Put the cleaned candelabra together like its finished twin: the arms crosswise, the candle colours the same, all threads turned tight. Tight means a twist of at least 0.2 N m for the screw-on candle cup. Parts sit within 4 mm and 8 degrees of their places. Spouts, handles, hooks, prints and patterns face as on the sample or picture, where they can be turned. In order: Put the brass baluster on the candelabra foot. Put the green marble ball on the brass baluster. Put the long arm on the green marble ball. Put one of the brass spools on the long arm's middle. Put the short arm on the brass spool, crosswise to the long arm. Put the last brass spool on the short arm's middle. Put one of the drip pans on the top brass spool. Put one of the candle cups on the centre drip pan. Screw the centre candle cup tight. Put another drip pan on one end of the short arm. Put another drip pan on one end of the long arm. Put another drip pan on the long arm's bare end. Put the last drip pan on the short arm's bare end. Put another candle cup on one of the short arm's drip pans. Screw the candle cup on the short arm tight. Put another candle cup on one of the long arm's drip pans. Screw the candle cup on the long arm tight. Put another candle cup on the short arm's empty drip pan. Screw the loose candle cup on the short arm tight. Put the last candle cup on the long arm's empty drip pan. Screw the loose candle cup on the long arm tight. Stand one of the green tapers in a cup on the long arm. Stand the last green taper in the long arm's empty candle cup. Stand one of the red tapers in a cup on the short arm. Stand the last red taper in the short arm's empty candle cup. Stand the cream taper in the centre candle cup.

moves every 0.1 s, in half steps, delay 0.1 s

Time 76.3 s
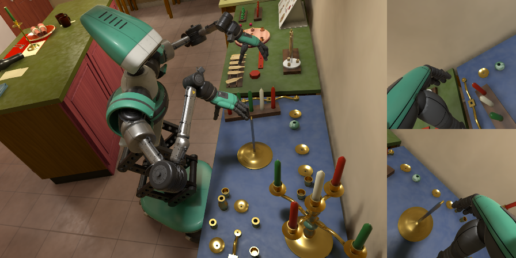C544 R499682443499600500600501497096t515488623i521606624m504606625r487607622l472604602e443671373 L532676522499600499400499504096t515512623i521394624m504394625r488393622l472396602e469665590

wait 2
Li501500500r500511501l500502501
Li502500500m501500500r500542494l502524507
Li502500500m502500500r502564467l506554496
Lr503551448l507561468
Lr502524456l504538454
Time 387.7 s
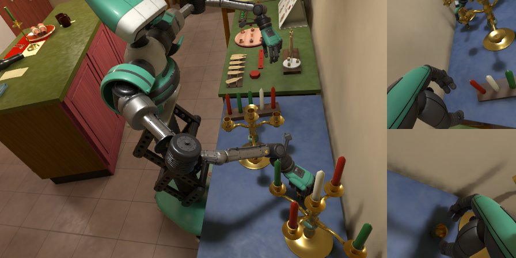C544 R554738389499600499586500448046t515516624i524577625m506577626r490540566l479539559e460650377 L554687537500600500468500595042t516482624i523425625m506425625r490460566l479461560e477628602

hold
R502520502502500498500t500503500i500497500m500497500
R502538502t500505500i500495500m500494500
R500546502502498500500i500495500
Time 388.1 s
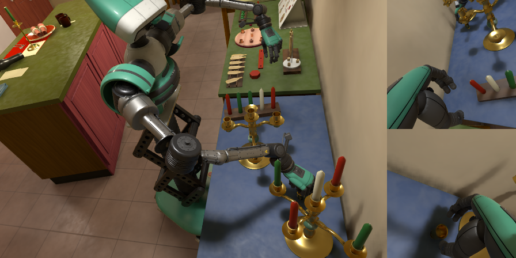C544 R554739389500600499586500448045t515516624i524577625m506577626r490540566l479539559e461651378 L554687537500600500468500595042t516482624i523425625m506425625r490460566l479461560e477628602

R502534502t500504500i500495500m500494500
R500520500t500504500i500495500m500494500
Ri500495500m500494500
Rt500504500i500495500m500494500
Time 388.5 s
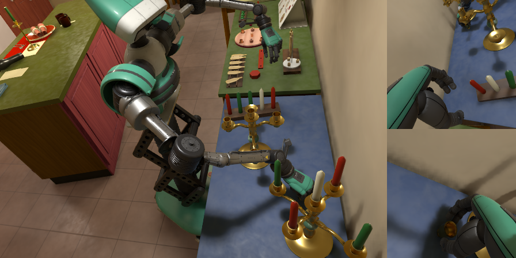C544 R554747389500600500586500449033t515522624i524570625m506569626r490540566l479539559e462655380 L554687537499600500468500595042t516482624i523425625m506425625r490460566l479461560e477628602

R500500500t500504500i500495500m500494500
Rt500504500i500495500m500499499
Rt500499500i500495500m500500499
Ri500494500
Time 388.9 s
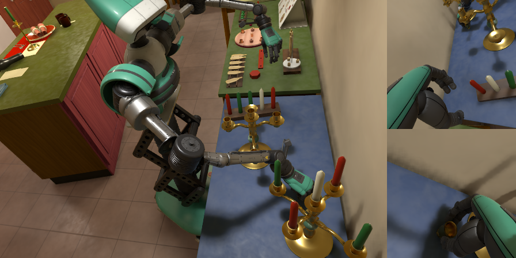C544 R554747389500600500586500449025t515524624i524564626m506564626r490540566l479539559e462655380 L554687537500600500468500595042t516482624i523425625m506425625r490460566l479461560e477628602

Rt500506499i499498499m500495499r500500499
Rt501512497i499497498m500493498r500500497l500500498
Rt501510498i499500499m500496499
Rt501510498i499497499m500496498r500500497l501500497
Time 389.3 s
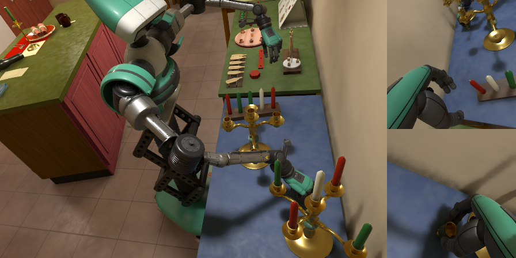C544 R554747389500600500586500449024t515524624i524562625m507563625r490540565l479539559e462655380 L554687537500600500468500595042t516482624i523425625m506425625r490460566l479461560e477628602

R500490500500498500500t501511498i499496499m499494498r500500497
R500472502500492500500i499495499r500500497l501501498
R505450507500480498500r500500497l500500498
R507436517502468498500r500500497l500500498e489460474
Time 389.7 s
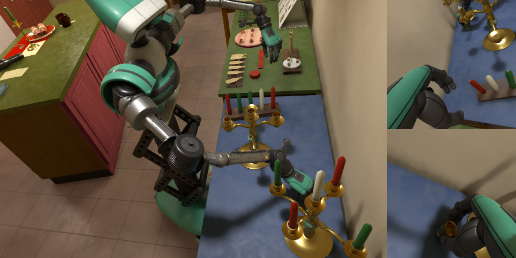C544 R554745389500600500587500451023t515525624i524563625m506564625r490540562l479540556e461654379 L554687537499600500468500595042t516482624i523425625m506425625r490460566l479461560e477628602

R511432528502462500500t500512497i499494498m500493497l500500498
R515436538500460500500t500514497r500501497l500501498
R521444549500458500500t501515497i499493498m500492497l500501498
R523452557500458500500i499494498
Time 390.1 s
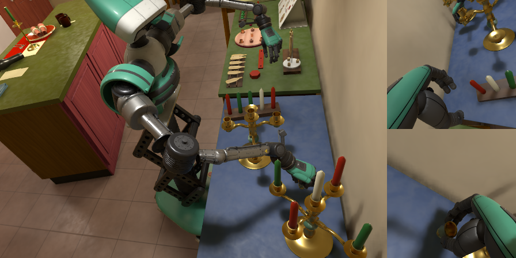C544 R557733394500600500596500473023t515525624i524563625m506563625r490540559l479540553e460647375 L554687537500600500468500595042t516482624i523425625m506425625r490460566l479461560e477628602

R525458560500460500500r500501499l500501499
R525464560500460500500l500501499
R528466562502458500500
R526472566502458500500t500514496r499501499
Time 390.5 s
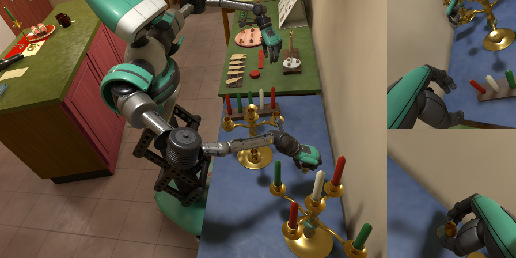C544 R562724406500600500600500501023t515525625i524563625m506563625r490541557l478541551e463643377 L554687537499600500468500595042t516482624i523425625m506425625r490460566l479461560e477628602

R526474566500458500500e532494531
R526478566500460500500e535498536
R526478566500460500500
R523480569500458500500
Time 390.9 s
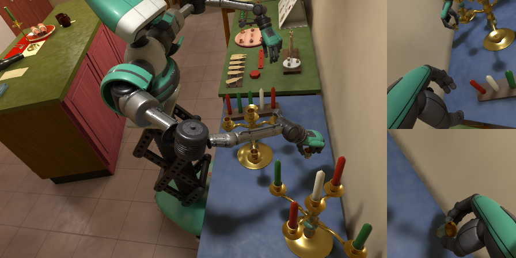C544 R567719419500600500596500529023t515525624i524563625m506564625r490542556l478542551e469642383 L554687537500600500468500595042t516482624i523425625m506425625r490460566l479461560e477628602

R519478570500458498500
R513476571500458498500
R507474570500458498500
R499476571500458500500
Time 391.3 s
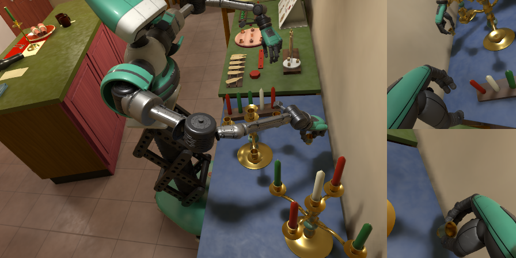C544 R572715433500600500584500555023t515525624i524563625m506564625r490542556l478542551e475645392 L554687537500600500468500595042t516482624i523425625m506425625r490460566l479461560e477628602

R492476569500460500500
R484474568502460500500
R475472565502460500500e512492520
R465474563500458500500
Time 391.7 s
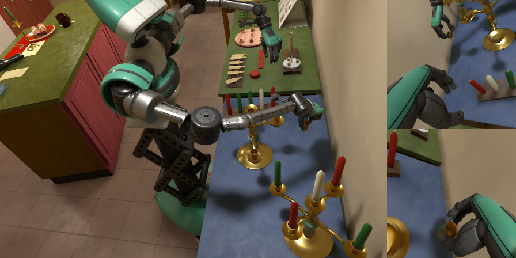C544 R571710447500600500565500576023t515525624i524563625m506564625r490542556l478542551e479646399 L554687537499600500468500595042t516482624i523425625m506425625r490460566l479461560e477628602

R457474557500458500500
R453476553500460500500
R448476548500460500500
R443478545500460500500
